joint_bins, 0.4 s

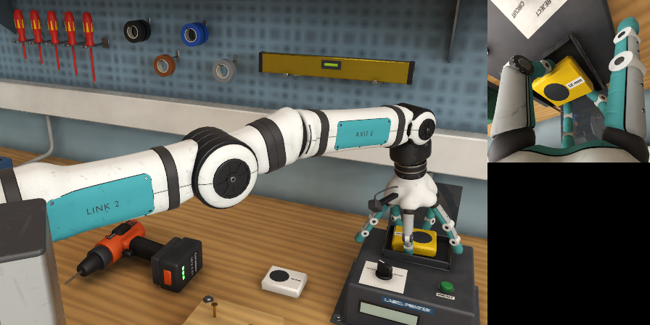R joints 81 79 16 -1 74 -37, 186 -799 130, 2 -18 -98, 72 -68 14, 70, tips 0 -47 146, 100 -33 140, 24 32 146, -26 33 146, -89 -29 145. Torso joints 781. Camera -480 -163 629, 87 -34 -37, -36 -93 0

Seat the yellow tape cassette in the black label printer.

128 130 128 128 126 128 89 128 128 128 128 128 128 128 128 128 128 128 128 128 128 128 128
